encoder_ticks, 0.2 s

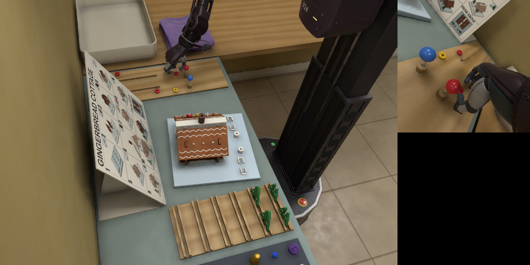R joints 73 50 -124 95 12 -29 90, 482 -214 869, -1 0 -100, 97 25 -1, 17, tips 14 19 90, 14 60 91, 5 37 62, -8 33 55, -18 33 50. Torso joints 808. Base. Camera 702 751 1750, -20 -58 -79, -96 27 5
2873,2616,639,3126,2185,1720,3070,17,14,19,90,14,60,91,5,37,62,-8,33,55,-18,33,50,808,0,0,2048

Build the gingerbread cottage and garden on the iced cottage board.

2849,2608,653,3105,2169,1726,3078,17,14,18,90,14,60,91,5,37,62,-8,33,55,-18,33,50,808,0,0,2048
